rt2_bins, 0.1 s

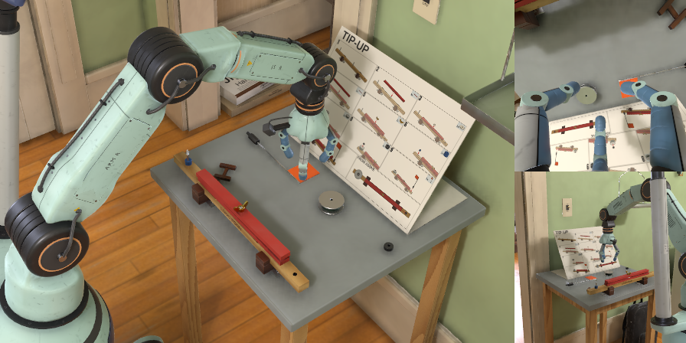R 524 138 121, -1 0 -100, 48 88 0, 69, tips 0 -42 147, 36 21 146, -36 21 147. Base. Camera 1 -1025 1274, 24 69 -68, 94 -33 0

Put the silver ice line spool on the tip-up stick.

0 140 120 119 128 128 128 132 128 128 128 128 128 128 128 128 128 128 128 128
